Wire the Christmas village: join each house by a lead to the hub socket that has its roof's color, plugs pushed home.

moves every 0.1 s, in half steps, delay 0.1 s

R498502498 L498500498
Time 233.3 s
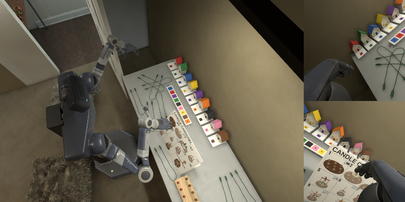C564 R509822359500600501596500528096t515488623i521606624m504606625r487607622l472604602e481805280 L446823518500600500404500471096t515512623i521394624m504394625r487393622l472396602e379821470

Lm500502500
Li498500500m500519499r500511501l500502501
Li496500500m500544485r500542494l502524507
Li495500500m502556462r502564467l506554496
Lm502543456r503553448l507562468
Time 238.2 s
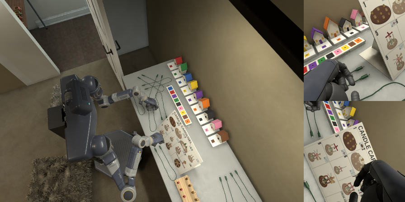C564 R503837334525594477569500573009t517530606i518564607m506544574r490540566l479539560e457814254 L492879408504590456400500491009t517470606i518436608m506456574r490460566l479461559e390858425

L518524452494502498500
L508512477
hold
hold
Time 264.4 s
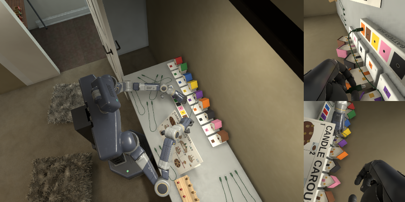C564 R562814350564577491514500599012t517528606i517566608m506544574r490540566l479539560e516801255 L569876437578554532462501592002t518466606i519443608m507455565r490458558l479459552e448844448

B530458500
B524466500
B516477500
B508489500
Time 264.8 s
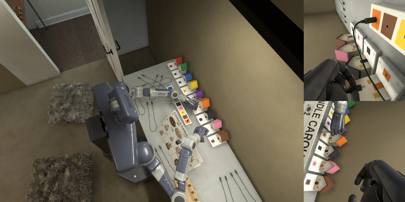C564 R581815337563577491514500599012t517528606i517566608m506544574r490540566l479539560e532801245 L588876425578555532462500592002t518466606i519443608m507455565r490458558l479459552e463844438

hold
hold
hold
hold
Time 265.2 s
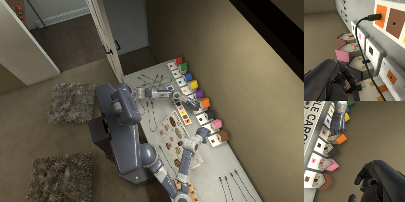C564 R581814338564576491514500599012t517528606i517566608m506544574r490540566l479539560e533801245 L588876425578554532462501592002t518466606i519443608m507455565r490458558l479459552e464844438

hold
hold
hold
hold
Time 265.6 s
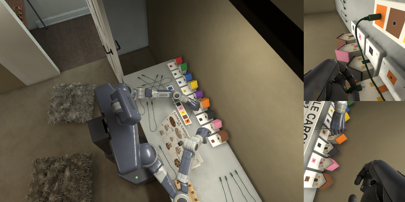C564 R582815337563577491514500599012t517528606i517566608m506544574r490540566l479539560e533801245 L589876424578554532462501592002t518466606i519443608m507455565r490458558l479459552e464844438

hold
L498514500
L498530500498500500500
L496542500496500498500
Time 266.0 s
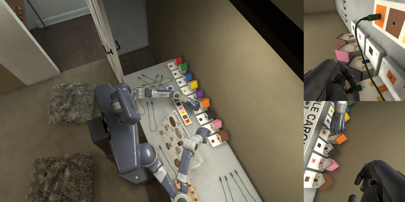C564 R582815337564577491514500599012t517528606i517566608m506544574r490540566l479539560e533801245 L589878424578554531462501592002t518466606i519443608m507455565r490458558l479459552e464845437

L496546502
L496546502498500498500
L496540502
L498532500t500497499i500504498m500501501l500500501
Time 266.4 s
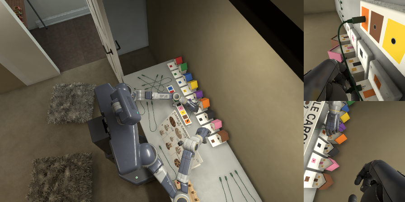C564 R582815337563577491514500599012t517528606i517566608m506544574r490540566l479539560e533801245 L588887425578554530462503592002t518466606i519443608m507455565r490458558l479459552e464847432

L498522500
hold
hold
hold
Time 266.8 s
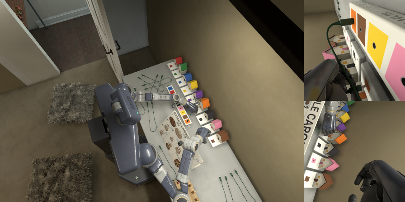C564 R582815337563577491514500599012t517528606i517566608m506544574r490540566l479539560e533801245 L588891425578554530462503592001t517466606i518443608m507456566r490458559l478459553e465848431

hold
L500504500
L502506500
L502508500
L500510500
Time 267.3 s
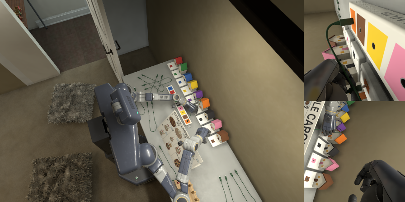C564 R582815337563577491514500599012t517528606i517566608m506544574r490540566l479539560e533801245 L589892425578554530462503592001t517466606i518443608m507456566r490458559l478459553e465848431

L498510500
L498508500
Li501505498
Lt501496498m500499499r500500499l500500499
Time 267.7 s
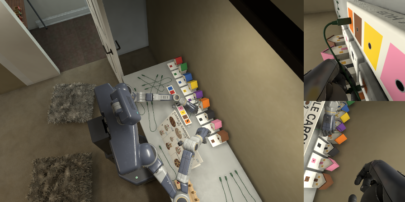C564 R582815337564577491514500599012t517528606i517566608m506544574r490540566l479539560e533801245 L589893424578554530462503592001t517466606i518443608m507456566r490458559l478459553e466848430

Lt501495498i501506497m500499498r500499498l500499499
Lt501494498i501507497l500499498
L496506500498502502500t501493497i501508496m500500498
L494504500491502511500
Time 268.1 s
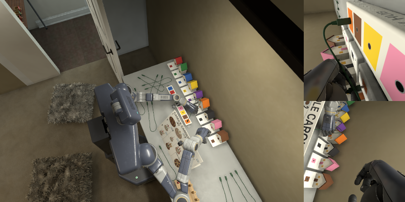C564 R582815337563577491514500599012t517528606i517566608m506544574r490540566l479539560e533801245 L589893424578554530462504592001t517466606i519444608m507455564r490457557l478458552e466848431

L494504502483500519500r499500499
L494504504480500522500e521474533
L492504503482502521500
L492506501485502517500
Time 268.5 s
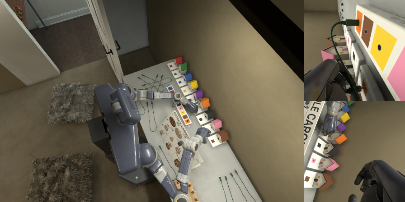C564 R582815337563577491514500599012t517528606i517566608m506544574r490540566l479539560e533801245 L588893424570567522462509592001t516466606i518444608m507456563r490457556l478458551e469843436

L494506500489500513500
hold
hold
hold
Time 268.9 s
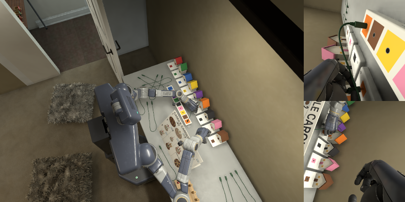C564 R582815337563577491514500599012t517528606i517566608m506544574r490540566l479539560e533801245 L587894424565574518461512591001t516466606i518444609m507456563r489457556l478458551e471842437

hold
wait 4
L498504500500502500500t503485492i503515490m500500501r500500501l501500501
Lt504477485i505522483
Lt506472480i507526478
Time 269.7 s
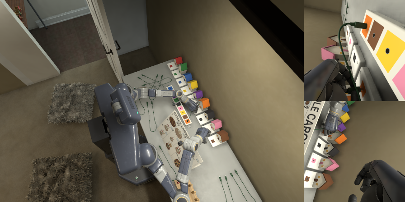C564 R582815337564577491514500599012t517528606i517566608m506544574r490540566l479539560e533801245 L587894424565574517462512592001t516465606i519444609m507456564r489457556l478458552e471842437

L496508500498500498500i506527477m500500499
L494512500r500499499l500500499
L496512500498500498500t506472479
Li507528476
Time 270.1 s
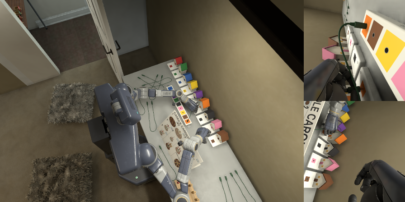C564 R582815337564577491514500599012t517528606i517566608m506544574r490540566l479539560e533801245 L587894424566573516462514591000t516464606i518443609m507456563r490457557l478458552e471842436

hold
hold
L496520498
L494526498498500502500
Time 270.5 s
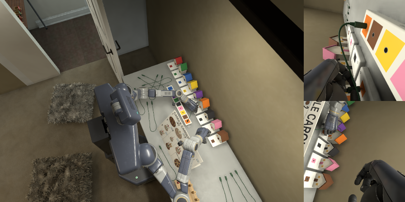C564 R582815337564577491514500599012t517528606i517566608m506544574r490540566l479539560e533801245 L587894425566573516462515591000t516464606i518443609m507456563r490457556l478458551e471843436

L494528496496500502500
L494530496496500500500
L494530496
L494530498498502500500
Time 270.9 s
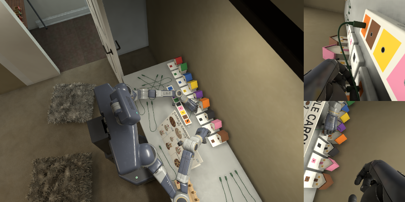C564 R581815337564577491514500599012t517528606i517566608m506544574r490540566l479539560e533801245 L587896425567573515461517591000t515463605i518442610m507455563r490457556l478458551e472843435

hold
L494522498498500502500
hold
L494522496500500502500
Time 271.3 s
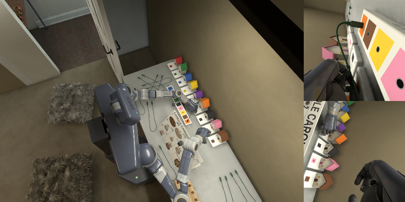C564 R582815337564577491514500599012t517528606i517566608m506544574r490540566l479539560e533801245 L587896425567573513462518591000t515463605i518442610m507455563r490456556l478458551e472843434

hold
hold
hold
L492524495
L489526493
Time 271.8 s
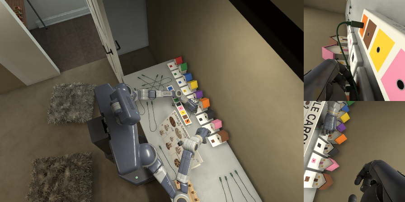C564 R582815337564577491514500599012t517528606i517566608m506544574r490540566l479539560e533801245 L587896425567573514462518590000t515463605i518442610m507455563r490456556l478458551e472843434

L489526491
L489526493
L490526497
L490526501
